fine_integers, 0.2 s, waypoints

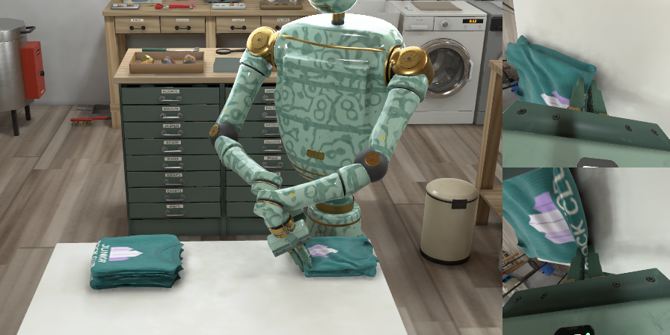R 313 50 800, -27 39 -88, 50 -72 -48, 8. L 420 127 801, -27 39 -88, 51 -72 -47, 9. Base. Camera 1936 944 1803, -77 -51 -38, -55 83 1
31345,4955,80006,-25350,-7958,2031,784,42008,12675,80083,-25378,-8023,1972,879,0,0,0

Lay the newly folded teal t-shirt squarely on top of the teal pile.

31381,4816,80071,-25393,-7966,2031,409,41971,12603,80144,-25420,-8021,1974,425,0,1,0
